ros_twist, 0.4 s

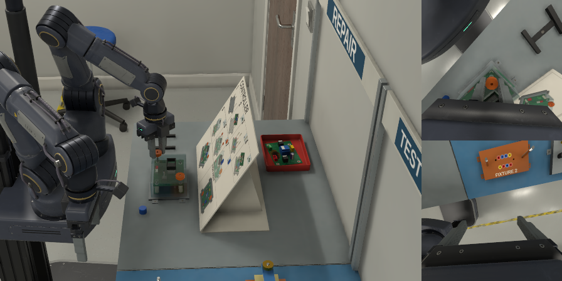R 251 -497 1066, 0 0 -100, 0 -100 0, 110. L 320 37 932, 0 0 -100, 68 74 0, 26. Base. Camera 596 -1493 2002, -6 83 -55, 100 7 0

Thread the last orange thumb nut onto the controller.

right_twist: {linear: {x: 0.000, y: 0.000, z: 0.000}, angular: {x: 0.00, y: 0.00, z: 0.00}}
right_gripper: {position: 0.110}
left_twist: {linear: {x: 0.000, y: -0.001, z: -0.014}, angular: {x: 0.00, y: 0.00, z: 0.85}}
left_gripper: {position: 0.015}
cmd_vel: {linear: {x: 0.000, y: 0.000}, angular: {z: 0.000}}
